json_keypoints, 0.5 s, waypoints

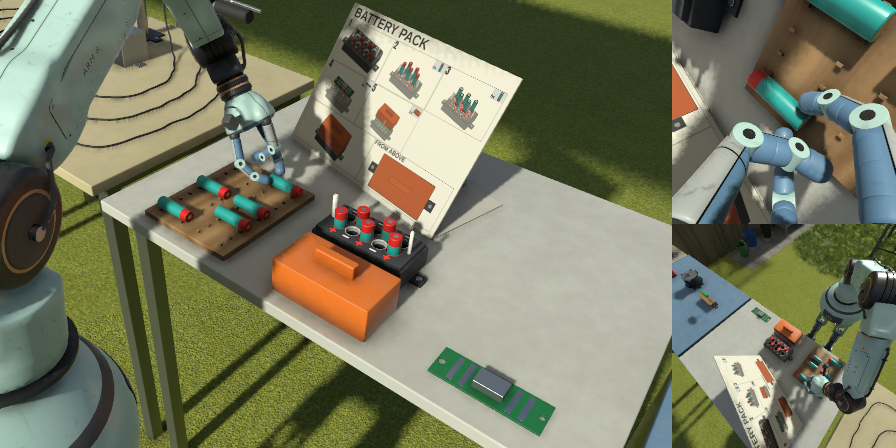R 521 109 44, 1 -59 -81, 0 81 -59, 33, tips 0 28 103, 20 11 146, -20 11 146. Base. Camera -210 -535 662, 66 45 -60, 60 -80 6
{"arm": {"points": [520.1, 179.3, 141.3, 521.1, 87.3, 59.8, 520.9, 130.5, 28.5], "thumb": [0.0, 28.2, 102.7], "index": [19.8, 11.1, 146.1], "middle": [-20.1, 11.2, 146.1]}, "base": [0.0, 0.0, 0.000]}

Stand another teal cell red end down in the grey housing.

{"arm": {"points": [520.0, 179.2, 134.6, 521.0, 87.4, 52.8, 520.9, 130.5, 21.7], "thumb": [0.0, 28.2, 102.1], "index": [19.8, 11.1, 146.2], "middle": [-20.0, 11.2, 146.1]}, "base": [-0.2, -0.1, 0.000]}
